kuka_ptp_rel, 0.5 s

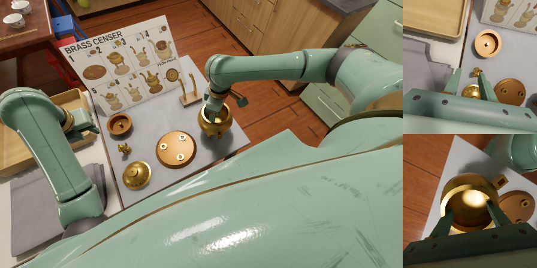R joints 54 51 -76 113 92 -101 51, 377 -234 131, 0 0 -100, -65 76 0, 73. L joints 22 -4 -5 109 56 -148 64, 468 193 185, 25 0 -97, 0 -100 0, 38. Torso joints 420. Base. Camera 96 -28 655, 39 -20 -90, -45 -89 0

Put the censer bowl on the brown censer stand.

R: PTP_REL {A1 3.63, A2 1.29, A3 0.20, A4 3.24, A5 5.12, A6 -3.70, A7 3.19}
R: GRIP(81.7)
L: PTP_REL {A1 -0.02, A2 0.05, A3 -0.01, A4 -0.01, A5 0.00, A6 0.07, A7 -0.03}
